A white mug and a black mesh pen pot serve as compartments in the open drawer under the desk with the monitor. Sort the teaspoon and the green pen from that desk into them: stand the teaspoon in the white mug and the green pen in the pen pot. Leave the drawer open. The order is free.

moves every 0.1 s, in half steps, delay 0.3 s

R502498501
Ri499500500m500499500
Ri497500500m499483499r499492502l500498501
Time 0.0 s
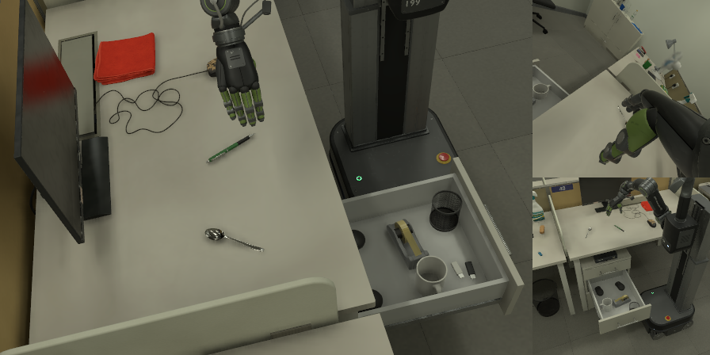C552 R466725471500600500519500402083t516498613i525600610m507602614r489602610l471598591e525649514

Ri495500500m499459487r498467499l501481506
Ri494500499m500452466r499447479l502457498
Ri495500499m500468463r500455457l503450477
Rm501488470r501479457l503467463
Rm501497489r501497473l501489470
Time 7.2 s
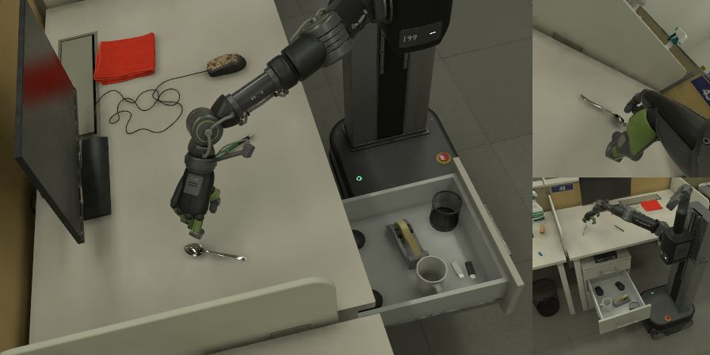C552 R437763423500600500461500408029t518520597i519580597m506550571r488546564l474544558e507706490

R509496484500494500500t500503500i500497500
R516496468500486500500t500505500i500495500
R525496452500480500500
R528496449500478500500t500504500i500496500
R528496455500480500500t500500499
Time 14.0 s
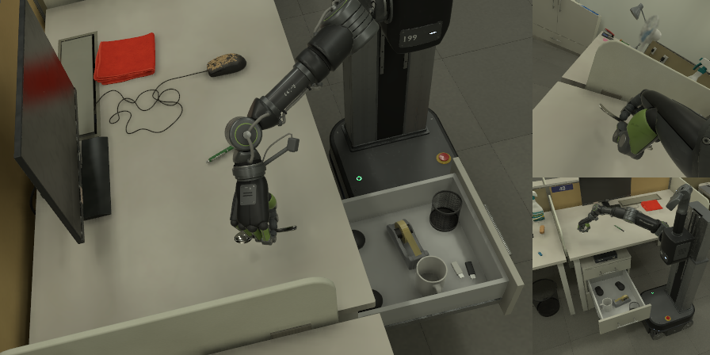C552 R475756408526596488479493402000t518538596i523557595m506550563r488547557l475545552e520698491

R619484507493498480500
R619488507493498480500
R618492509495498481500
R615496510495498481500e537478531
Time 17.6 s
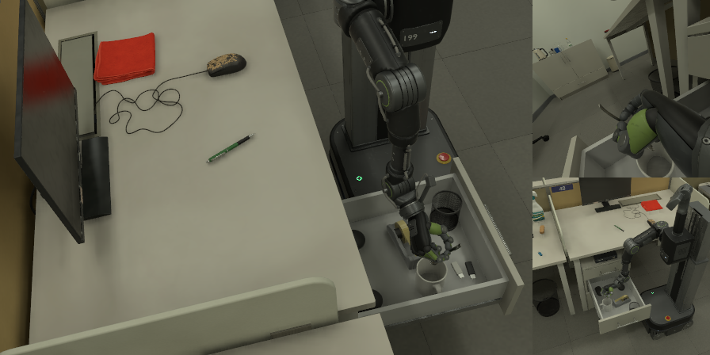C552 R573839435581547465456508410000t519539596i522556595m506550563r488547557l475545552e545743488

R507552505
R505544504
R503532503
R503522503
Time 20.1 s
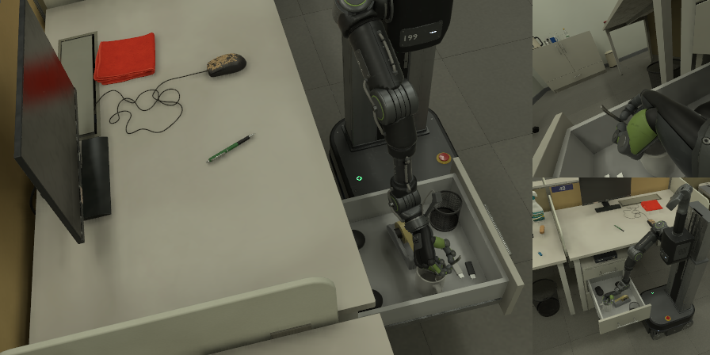C552 R576857436578552466456507410001t518537597i522558596m506550563r488547557l475545552e543762496

Rt500498501i499505501m500500505r500500503
Rt500502500m500500504
Rr500499504l500500503
hold
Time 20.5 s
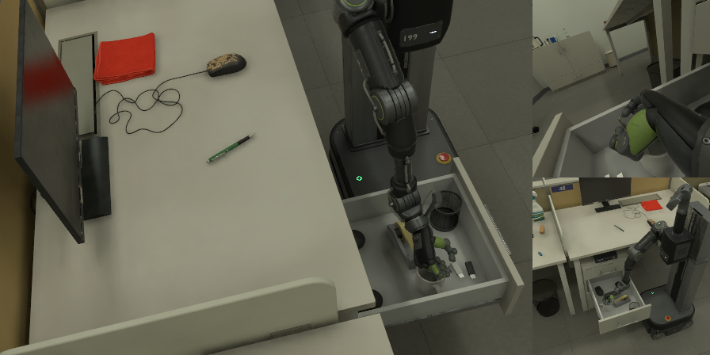C552 R576857436578552466456507410013t518530597i521569597m506550567r488547559l474544554e543762496

hold
R499490502t500494500i499505500
R499480502
R497462501t500495500
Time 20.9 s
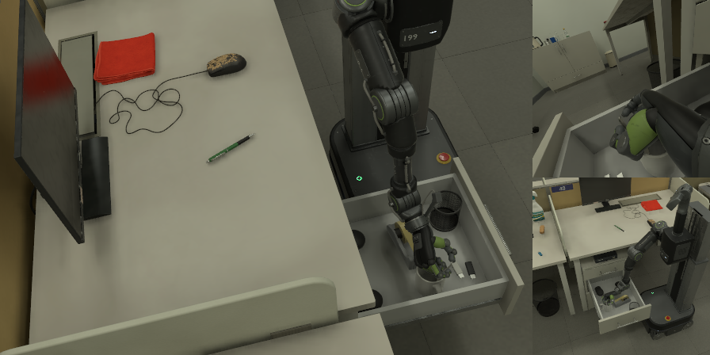C552 R576857436578552466456507410012t518532597i520569598m506550570r488546563l474544558e543762496

R495450502499498502500
R491434501498492506500e518426473
R486422498497486512500e509412469
R477404497496480516500e498396469
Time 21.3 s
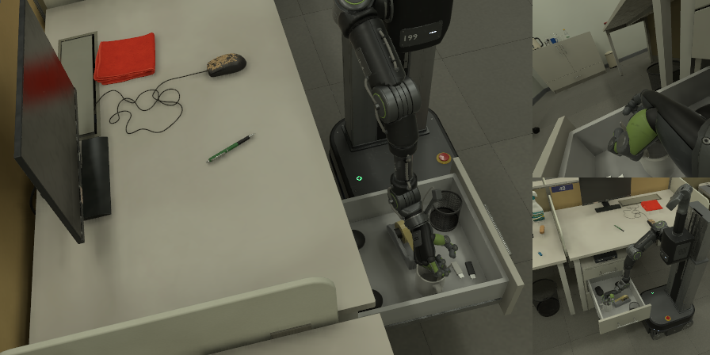C552 R576853436578552466456507410019t518526597i520574598m506550570r488546564l474544558e544758494

R473390497497476518500e495382476
R466380499497474518500
R461378499496474520500
R456380501494476519500
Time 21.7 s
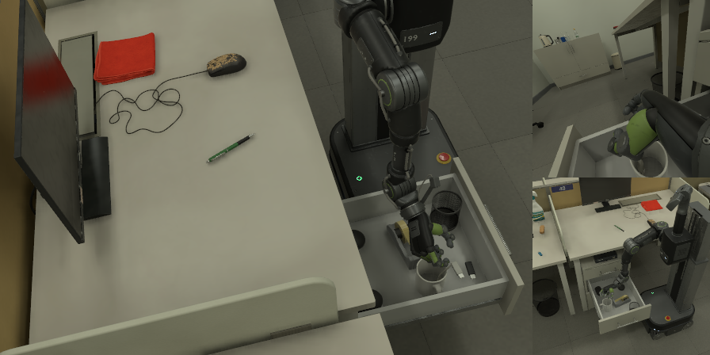C552 R572838436577557471464502407020t518526597i520574598m506550570r488546564l474544558e546742488

R454380502494478519500e475382518
R452382506492478518500e468390523
R447384508492478518500
R441388512492478518500
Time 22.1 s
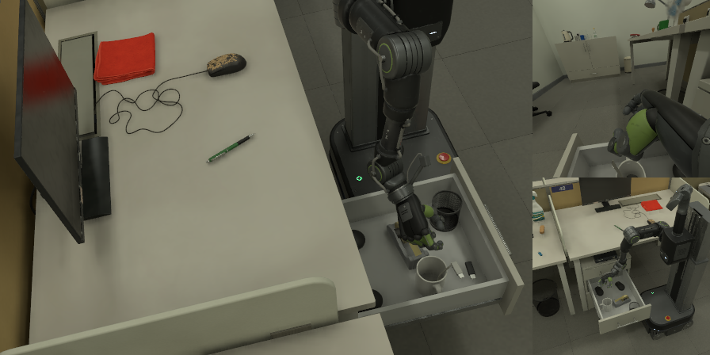C552 R565815436572566481479495402020t518526597i520574598m506550570r488546564l474544558e546719487

R436392512494480519500
R428396515492480518500
R423400517491480520500e488436549
R415410521492482518500e489450545
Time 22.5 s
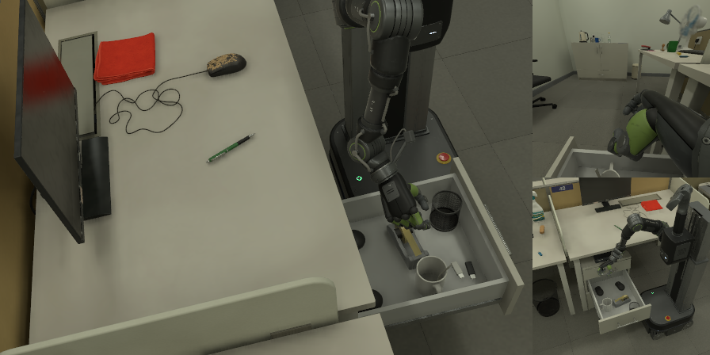C552 R554795438566574487493489401020t518526597i520574598m506550570r488546564l474544558e541698493

R408416522491482520500
R403428524494482519500
R395436527494482519500
R390450529496484520500
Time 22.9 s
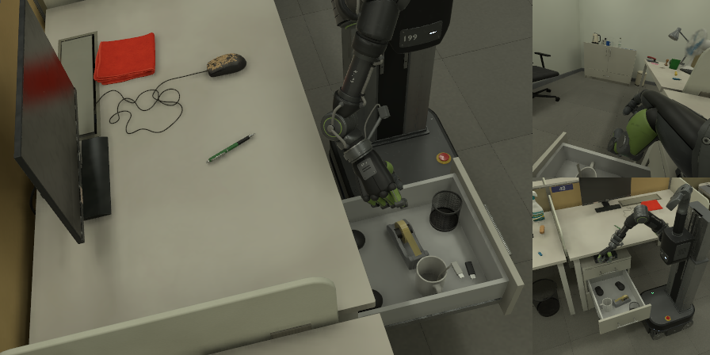C552 R539777441558581490506483402020t518526597i520574598m506550570r488546564l474544558e539685503

R385462531496486520500
R382472532498486521500
R383478535500486520500
R385484536500486520500
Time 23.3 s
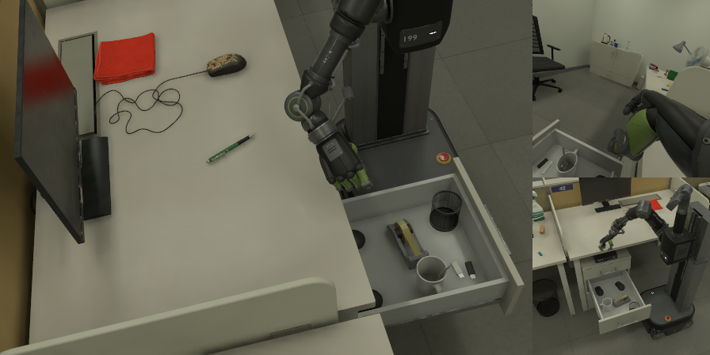C552 R517765446547588492520481404020t518526597i520574598m506550570r488546564l474544558e532680507

R384486538500488520500
R383488540500488520500
R384490542500488520500
R385492545500488520500
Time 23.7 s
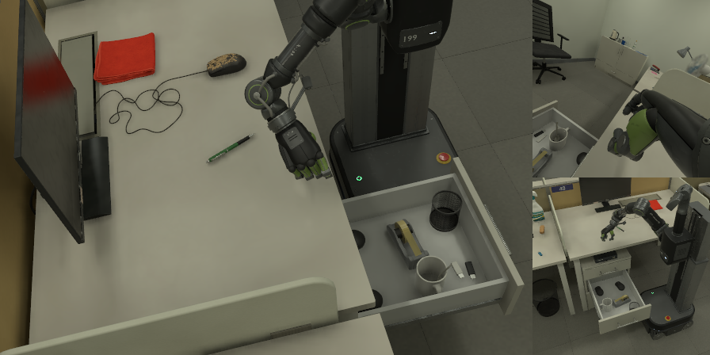C552 R497762452538592495529483406020t518526597i520574598m506550570r488546564l474544558e526681506

R385492545500488522500
R389494546500488520500
R388496548501488522500
R389498551501488522500
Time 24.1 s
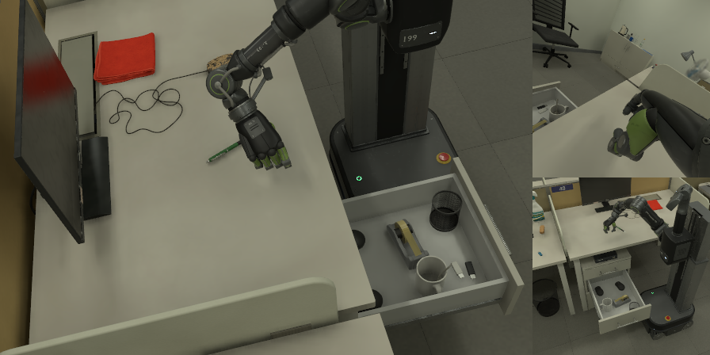C552 R475761460526596497538487408020t518526597i520574598m506550570r488546564l474544558e514683504

R392498550501488522500
R402500547500488520500e434526518
R412504543501490518500
R431506536500490515500
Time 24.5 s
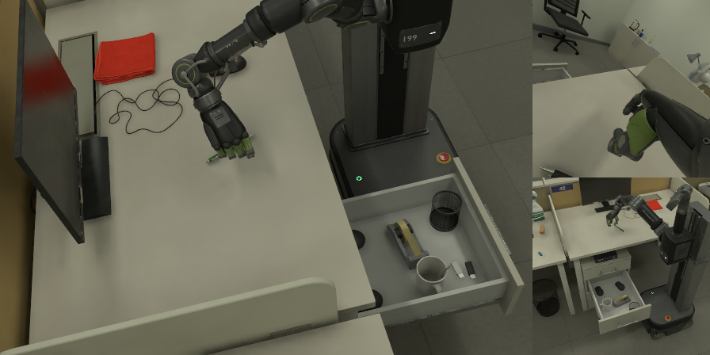C552 R453760469513599499547493412020t518526597i520574598m506550570r488546564l474544558e502688504

R447504528501492513500
R470502514
hold
R500498500499500502500
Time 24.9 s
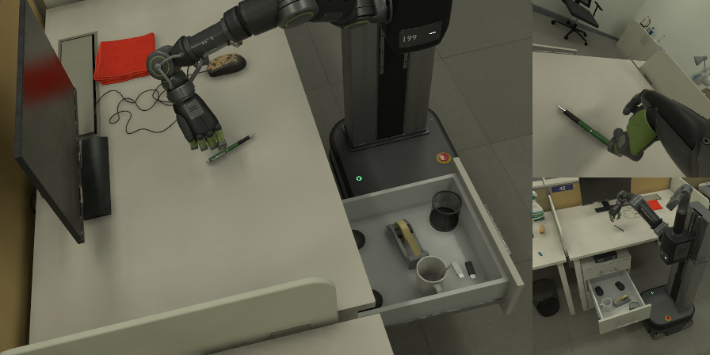C552 R437761477503600500553498415020t518526597i520574598m506550570r488546564l474544558e491693507

hold
hold
R503512499
R502526496
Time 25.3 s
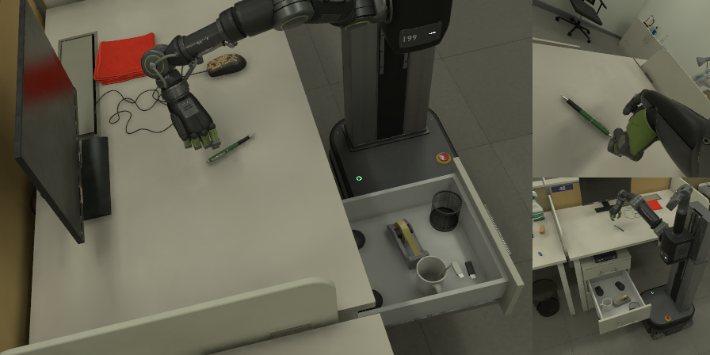C552 R434761478500600500555500416020t518526597i520574598m506550570r488546564l474544558e489694508

R502540496
R501544498
R503544499499500502500
R502542501
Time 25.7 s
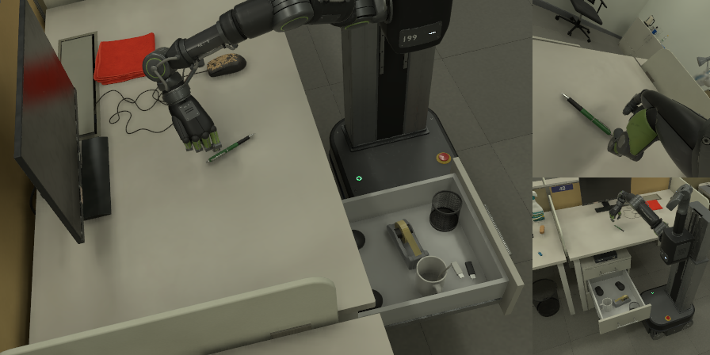C552 R434765477500600500554500416020t518526597i520574598m506550570r488546564l474544558e488695508

R502538501
R502532501
R502526501
R502520501
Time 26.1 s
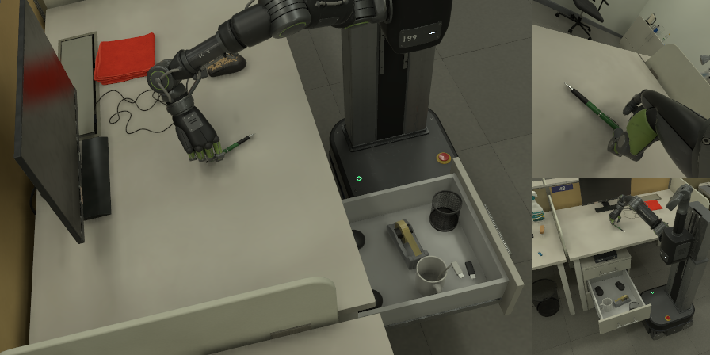C552 R434773477499600500554500416020t518526597i520574598m506550570r488546564l474544558e487698507

R502516501
R503510499
hold
R502504501
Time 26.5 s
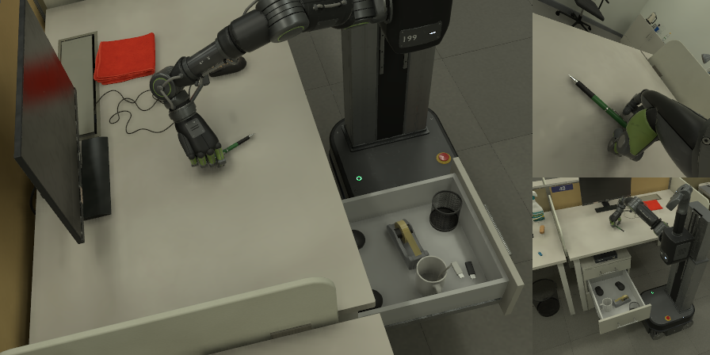C552 R434778477499600500554500416020t518526597i520574598m506550570r488546564l474544558e485700506

hold
Rt500500501i500501501
hold
Rt500505500i501496500
R500502500
Ri500495500
Ri500496500
R502500501i500496500
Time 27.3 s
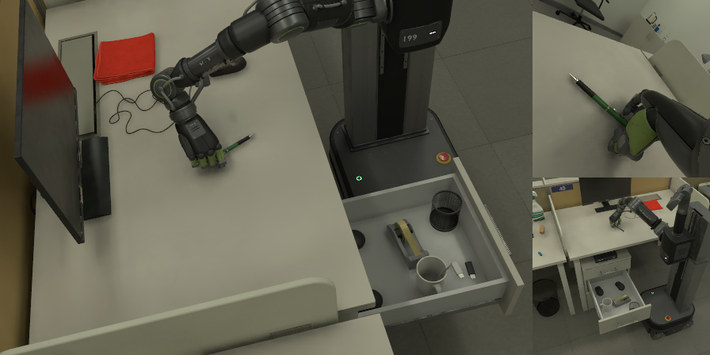C552 R434779477499600499554500416016t518529597i521571597m506550570r488546564l474544558e485701506

Rt500502501i501496500
Rt500503501i501495500
Rt500503501i501495499
Rt500504501i501495499
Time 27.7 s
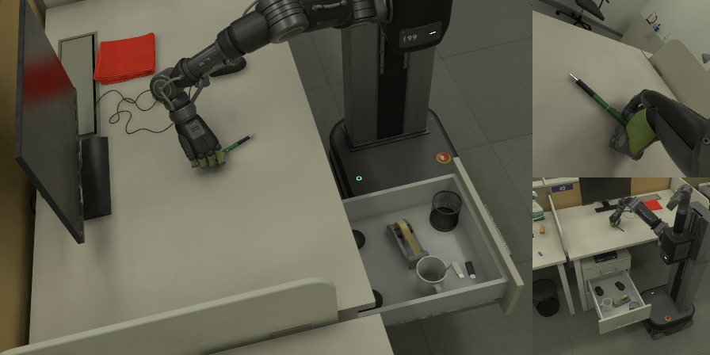C552 R434779477499600500554500416011t519531596i521567597m506550570r488546564l474544558e485701506

Ri501495499
Rt500503500i500496499
Ri500496499
Rt500498500i500499499
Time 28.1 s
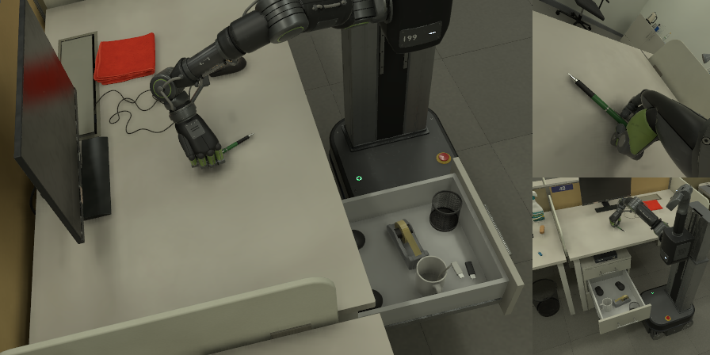C552 R434779477499600500554500416005t519535597i522561596m506550570r488546564l474544558e485701506

Rt500500499i500498498m500500499r500500499l500500499
Rt500502499i500497498m500500497r500500497l500500498
hold
Rm500500497l500500498
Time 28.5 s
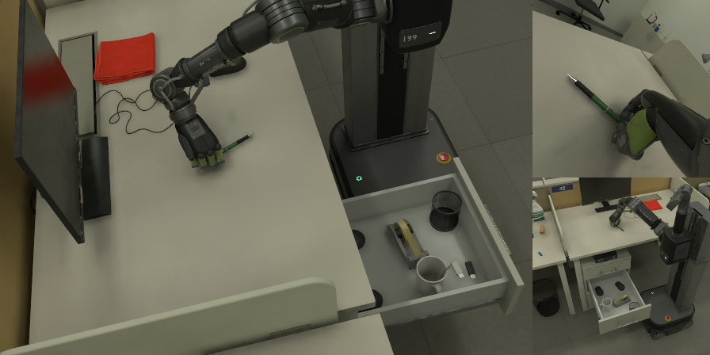C552 R434779477499600500554500416002t519536596i522559596m507550570r488546564l474544558e485701506

Rt500503500m500500497r500500498l500500498
R502500501r500500498
Rm500500497r500500498l500500498
R503502499
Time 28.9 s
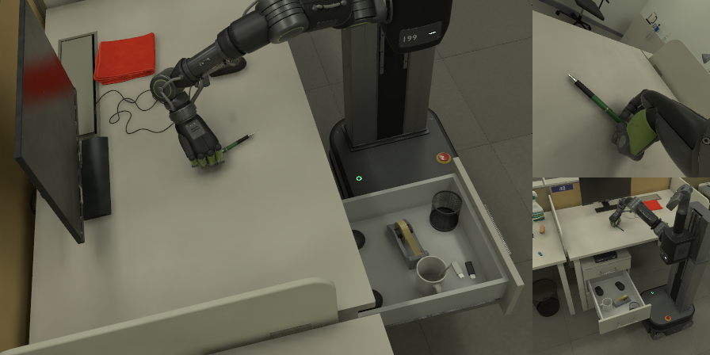C552 R434779477499600500554500416002t519536596i522559595m507550567r488546561l474544556e485701506

Ri501496498m500500498r500500498l500500498
hold
hold
R502492501
R502484501
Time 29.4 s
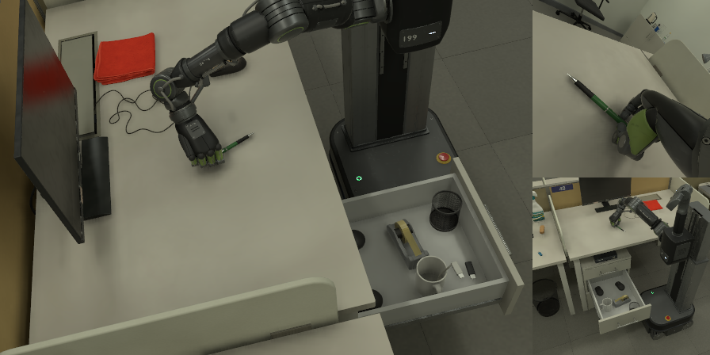C552 R434779477499600500554500416002t519536596i522559596m507550563r488546558l474544553e485701506

R502474501r500501499l500501500
R504470500
R509464499496494498500
R519460497492488499500
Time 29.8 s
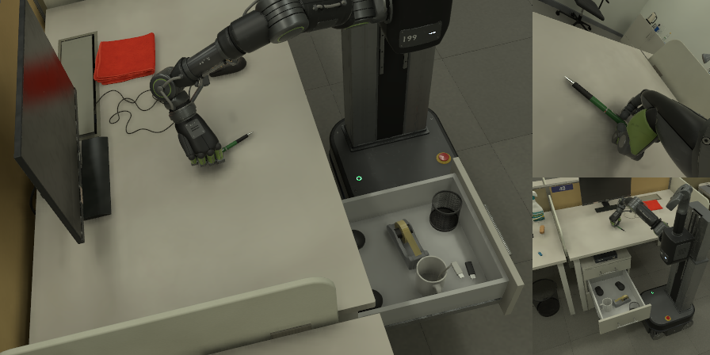C552 R434778477499600500554500416002t518536597i522558596m507550563r488546557l474544552e486700506

R536454496488480497500
R555450493486474496500
R578446490483468495500
R592450487481466494500
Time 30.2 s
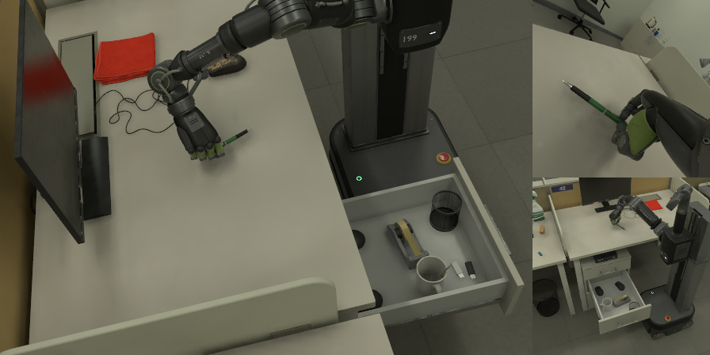C552 R435772477500600497557498418002t518536597i522558596m507550563r488547556l474545552e487698507

R606456486479466493500e550452510
R612462487480466491500e551454513
R617470486480466491500e553460514
R618478487482466492500e552468511
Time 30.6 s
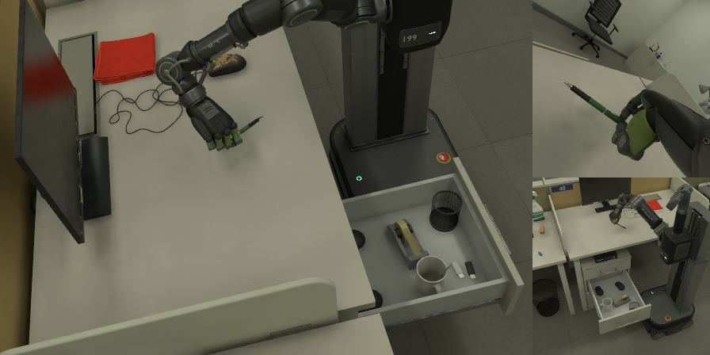C552 R448762475504599487571488431002t518536597i522558596m507550563r488547556l474545552e494690507

R618486487482468492500e552472511
R619492490482468492500e549474512
R621500491482468492500e545478512
R622508493481468494500
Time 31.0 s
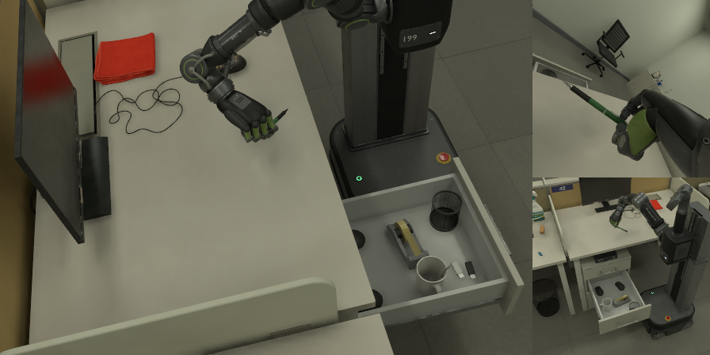C552 R469756472512596476583477450002t518536597i522558596m507550563r488547556l474545552e505682509

R622514495479468493500
R621518497478468495500
R620522499478468495500
R619526501480470496500
